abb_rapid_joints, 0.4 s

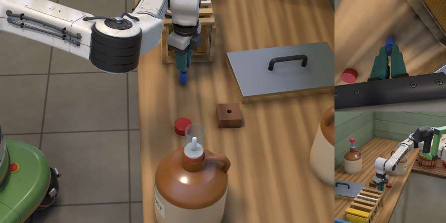R joints 1 92 -107 113 85 -74 113, 672 363 74, 0 0 -100, 0 100 0, 10. Torso joints 431. Camera 1237 -639 1115, -36 58 -73, 84 54 1
MoveAbsJ [0.6,91.7,-106.6,113.2,85.1,-74.0,113.0], vmax, fine, tool0;
g_MoveTo 10.5;
Set_torso [430.7];

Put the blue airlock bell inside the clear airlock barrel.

MoveAbsJ [7.0,99.5,-98.4,116.6,95.1,-78.2,108.4], vmax, fine, tool0;
g_MoveTo 0.0;
Set_torso [429.5];
